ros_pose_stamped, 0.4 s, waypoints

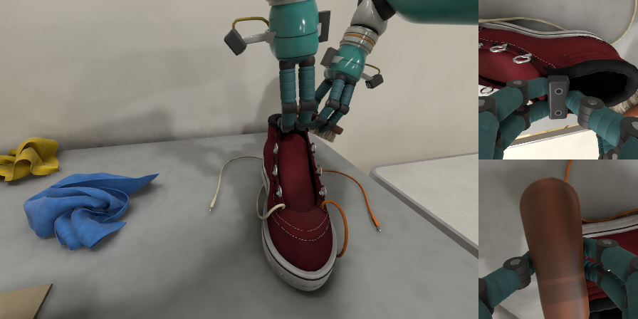R 578 -263 906, -9 41 -91, -98 12 15, 27, tips 0 -22 145, 12 21 145, -12 23 146. L 487 -164 952, 9 -16 -98, 97 -22 12, 12, tips 0 15 144, 12 -15 146, -12 -14 146. Base. Head -12 30. Camera 196 -19 1061, 85 -18 -50, -21 -98 0
right_pose: {position: {x: 0.5782, y: -0.2631, z: 0.9061}, orientation: {x: -0.635, y: 0.742, z: 0.189, w: 0.103}}
right_gripper: {position: 0.0269}
right_thumb: {thumb_x: 0.0000, thumb_y: -0.0222, thumb_z: 0.1445}
right_index: {index_x: 0.0115, index_y: 0.0208, index_z: 0.1454}
right_middle: {middle_x: -0.0115, middle_y: 0.0230, middle_z: 0.1460}
left_pose: {position: {x: 0.4873, y: -0.1635, z: 0.9518}, orientation: {x: 0.782, y: 0.616, z: -0.017, w: 0.091}}
left_gripper: {position: 0.0116}
left_thumb: {thumb_x: 0.0000, thumb_y: 0.0145, thumb_z: 0.1444}
left_index: {index_x: 0.0115, index_y: -0.0147, index_z: 0.1457}
left_middle: {middle_x: -0.0115, middle_y: -0.0136, middle_z: 0.1457}
base: {forward: 0.0000, left: 0.0000, turn_left: 0.000}
head: {pan: -0.209, tilt: 0.526}

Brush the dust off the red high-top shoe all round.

right_pose: {position: {x: 0.5794, y: -0.2638, z: 0.8606}, orientation: {x: -0.635, y: 0.741, z: 0.190, w: 0.103}}
right_gripper: {position: 0.0124}
right_thumb: {thumb_x: 0.0000, thumb_y: 0.0084, thumb_z: 0.1301}
right_index: {index_x: 0.0115, index_y: -0.0060, index_z: 0.1329}
right_middle: {middle_x: -0.0115, middle_y: -0.0002, middle_z: 0.1372}
left_pose: {position: {x: 0.4875, y: -0.1637, z: 0.9511}, orientation: {x: 0.784, y: 0.614, z: -0.016, w: 0.092}}
left_gripper: {position: 0.0000}
left_thumb: {thumb_x: 0.0000, thumb_y: -0.0167, thumb_z: 0.1256}
left_index: {index_x: 0.0115, index_y: 0.0106, index_z: 0.1337}
left_middle: {middle_x: -0.0115, middle_y: 0.0107, middle_z: 0.1343}
